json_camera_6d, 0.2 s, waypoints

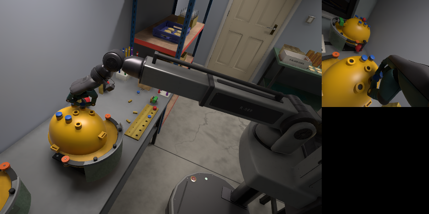R -305 -4 694, -22 74 64, -95 -1 -32, 1, tips 18 31 104, 19 63 105, 7 33 70, -8 28 64, -17 31 56. Base. Camera 782, 18 -74 -65
{"arm": {"position": [-0.305, -0.004, 0.694], "rotation": [0.227, 0.675, -0.702, -0.948, -0.012, -0.318], "gripper": 0.001, "thumb": [0.018, 0.031, 0.104], "index": [0.019, 0.063, 0.105], "middle": [0.007, 0.033, 0.070], "ring": [-0.008, 0.028, 0.064], "little": [-0.017, 0.031, 0.056]}, "base": [0.000, 0.000, 0.000]}

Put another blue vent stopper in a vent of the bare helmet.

{"arm": {"position": [-0.306, -0.001, 0.696], "rotation": [0.215, 0.676, -0.705, -0.951, -0.019, -0.308], "gripper": 0.001, "thumb": [0.018, 0.034, 0.102], "index": [0.019, 0.057, 0.103], "middle": [0.007, 0.032, 0.070], "ring": [-0.008, 0.028, 0.064], "little": [-0.016, 0.031, 0.058]}, "base": [0.000, 0.000, -0.001]}
